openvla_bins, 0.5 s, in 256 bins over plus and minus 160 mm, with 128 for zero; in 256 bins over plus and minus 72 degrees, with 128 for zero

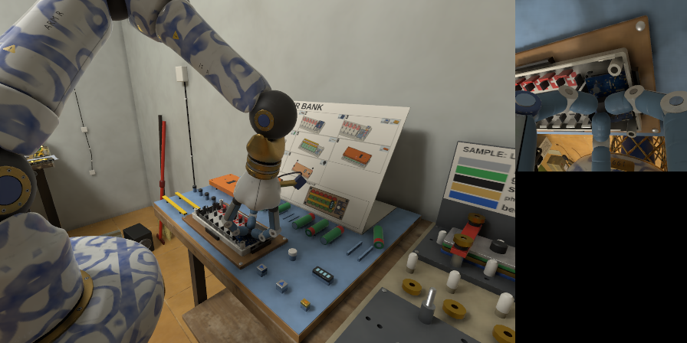R -16 125 513, -16 85 51, -11 50 -86, 10, tips 0 -12 133, 11 7 133, -11 7 133. Base. Camera 1184, -1 -94 -33

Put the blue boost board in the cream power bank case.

128 128 128 128 128 128 17 128 124 130 131 129 129 124 131 130 128 128 128
